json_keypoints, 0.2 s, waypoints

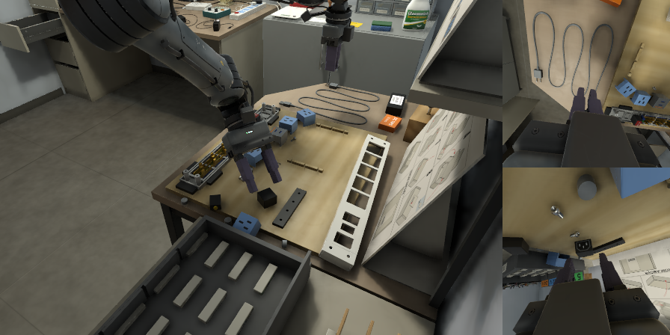R 334 -172 61, 61 -35 -71, 50 87 0, 48. L 301 298 143, 0 0 -100, 0 -100 0, 10. Base. Camera 594 -638 531, -41 66 -63, 86 51 -3
{"right": {"points": [259.9, -130.3, 145.9, 316.6, -202.0, 61.0, 350.6, -142.7, 61.1]}, "left": {"points": [301.0, 297.3, 263.0, 300.8, 282.6, 142.9, 300.8, 312.5, 143.0]}, "base": [0.0, 0.0, 0.000]}

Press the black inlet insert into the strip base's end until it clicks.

{"right": {"points": [258.9, -129.2, 138.0, 315.5, -201.0, 53.0, 349.6, -141.6, 53.1]}, "left": {"points": [300.8, 297.2, 262.9, 300.6, 282.4, 142.8, 300.6, 312.4, 142.9]}, "base": [-0.2, 0.1, 0.000]}
